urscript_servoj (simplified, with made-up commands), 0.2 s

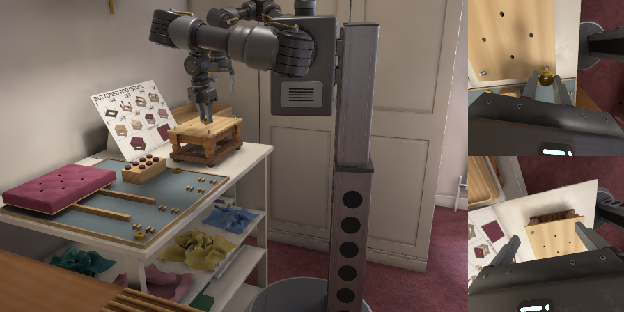R joints 125 58 -124 121 -78 14 72, 429 -401 254, 0 0 -100, -98 21 0, 110. L joints 101 -11 -102 93 -68 12 74, 408 -108 191, -7 -11 -99, -85 53 0, 29. Torso joints 778. Base. Camera -19 1352 575, 21 -92 -33, -98 -21 -3
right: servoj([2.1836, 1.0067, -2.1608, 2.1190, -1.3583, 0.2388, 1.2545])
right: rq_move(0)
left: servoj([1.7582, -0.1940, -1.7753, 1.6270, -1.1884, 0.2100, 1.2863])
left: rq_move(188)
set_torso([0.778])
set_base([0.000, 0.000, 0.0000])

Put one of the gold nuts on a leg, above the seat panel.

left: servoj([1.7622, -0.2131, -1.7686, 1.6162, -1.1849, 0.2207, 1.2628])
left: rq_move(211)
set_base([0.000, 0.000, -0.0002])
